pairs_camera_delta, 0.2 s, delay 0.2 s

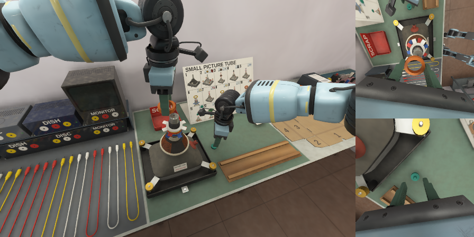R 172 95 617, 0 73 69, 20 -67 71, 43. L -31 -39 391, 0 71 70, -6 70 -71, 49. Base. Head 0 44. Camera 557, 0 -72 -70

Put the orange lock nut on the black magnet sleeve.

R: position x=+0 y=+0 z=+0 | L: position x=+3 y=+2 z=+0 rotation rx=-0.2 ry=+0.2 rz=+0.1 grip=-12 | base forward=+0 left=+0 turn_left=+0.0
